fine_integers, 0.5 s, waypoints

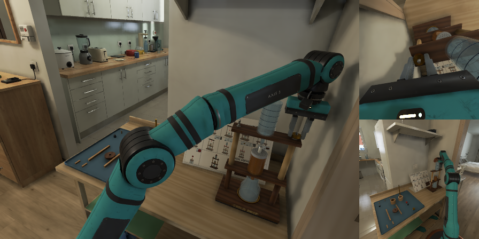R 349 -740 361, 0 0 -100, 42 91 0, 27. Base. Camera -217 -338 676, 90 -1 -44, 1 -100 4
34910,-73994,36106,-6799,-30643,4,2710,0,0,0

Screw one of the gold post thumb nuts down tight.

34910,-73989,36107,-6259,-30740,-6,3810,-6,14,-1
